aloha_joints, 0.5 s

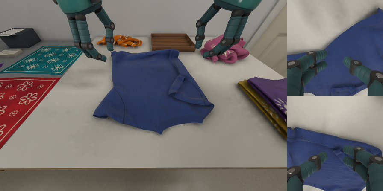R joints 79 59 -72 100 -93 75 35, 483 -174 917, 9 12 -99, -92 -38 -13, 28, tips 0 -23 146, 12 22 147, -12 22 147. L joints 83 51 -75 101 -96 75 42, 472 109 914, 10 -11 -99, 89 -43 14, 29, tips 0 24 145, 12 -23 147, -12 -23 147. Torso joints 487. Base. Head 0 48. Camera 187 0 1042, 67 0 -74, 0 -100 0
[1.446, 0.894, -1.312, 1.769, -1.682, 1.313, 0.732, 0.23, 0.000, 0.024, 0.145, 0.012, -0.023, 0.147, -0.012, -0.023, 0.147, 1.376, 1.029, -1.252, 1.750, -1.631, 1.317, 0.616, 0.22, 0.000, -0.023, 0.146, 0.012, 0.022, 0.147, -0.012, 0.022, 0.147, 0.487, 0.000, 0.000, 0.000, 0.001, 0.838]

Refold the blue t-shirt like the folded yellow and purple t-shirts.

[1.467, 0.852, -1.341, 1.887, -1.681, 1.356, 1.045, 0.23, 0.000, 0.023, 0.145, 0.012, -0.022, 0.147, -0.012, -0.023, 0.147, 1.370, 1.068, -1.269, 1.896, -1.643, 1.357, 0.616, 0.23, 0.000, -0.023, 0.146, 0.012, 0.023, 0.147, -0.012, 0.023, 0.147, 0.487, 0.000, 0.000, 0.000, 0.001, 0.838]
